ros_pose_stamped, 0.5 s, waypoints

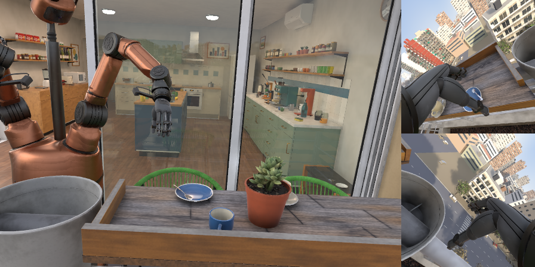R 562 106 218, 0 0 -100, 100 0 0, 81, tips 13 -10 103, 18 89 104, 3 90 105, -11 90 102. L 375 519 190, 21 -11 -97, -91 -37 -16, 81, tips 13 10 103, 18 -89 104, 3 -89 105, -11 -90 102. Camera 1214 643 408, -97 2 -25, 1 100 5
right_pose: {position: {x: 0.5621, y: 0.1060, z: 0.2182}, orientation: {x: -0.707, y: -0.707, z: 0.000, w: 0.000}}
right_gripper: {position: 0.0806}
right_thumb: {thumb_x: 0.0125, thumb_y: -0.0103, thumb_z: 0.1033}
right_index: {index_x: 0.0178, index_y: 0.0890, index_z: 0.1043}
right_middle: {middle_x: 0.0033, middle_y: 0.0896, middle_z: 0.1053}
right_ring: {ring_x: -0.0106, ring_y: 0.0899, ring_z: 0.1022}
left_pose: {position: {x: 0.3751, y: 0.5188, z: 0.1898}, orientation: {x: -0.820, y: 0.559, z: -0.120, w: 0.016}}
left_gripper: {position: 0.0806}
left_thumb: {thumb_x: 0.0126, thumb_y: 0.0103, thumb_z: 0.1033}
left_index: {index_x: 0.0177, index_y: -0.0890, index_z: 0.1043}
left_middle: {middle_x: 0.0033, middle_y: -0.0895, middle_z: 0.1053}
left_ring: {ring_x: -0.0106, ring_y: -0.0901, ring_z: 0.1021}

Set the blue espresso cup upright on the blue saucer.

right_pose: {position: {x: 0.5622, y: 0.1061, z: 0.2179}, orientation: {x: -0.707, y: -0.707, z: 0.000, w: 0.000}}
left_pose: {position: {x: 0.4626, y: 0.5991, z: 0.1787}, orientation: {x: -0.907, y: 0.322, z: -0.269, w: 0.038}}
